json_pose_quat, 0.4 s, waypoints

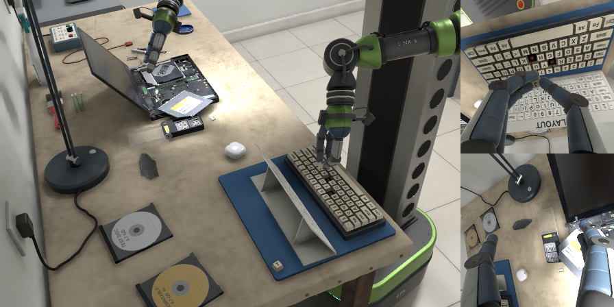R 509 -365 222, 56 7 -83, -39 -86 -33, 126, tips 0 -75 146, 12 74 147, -12 74 147. L 334 144 108, 17 -4 -99, 51 86 5, 5, tips 0 11 146, 12 -8 146, -12 -13 148. Base. Camera 943 698 824, -41 -65 -64, -81 58 -7
{"right": {"position": [0.509, -0.365, 0.222], "rotation": [0.108, -0.924, 0.244, -0.274], "gripper": 0.126, "thumb": [0.000, -0.075, 0.146], "index": [0.012, 0.074, 0.147], "middle": [-0.012, 0.074, 0.147]}, "left": {"position": [0.334, 0.144, 0.108], "rotation": [0.086, 0.263, 0.961, 0.002], "gripper": 0.005, "thumb": [0.000, 0.011, 0.146], "index": [0.012, -0.008, 0.146], "middle": [-0.012, -0.013, 0.148]}, "base": [0.000, 0.000, 0.000]}

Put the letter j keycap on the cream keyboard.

{"left": {"position": [0.315, 0.145, 0.076], "rotation": [0.001, 0.299, 0.954, 0.002], "gripper": 0.000, "thumb": [0.000, 0.008, 0.145], "middle": [-0.012, -0.008, 0.146]}}
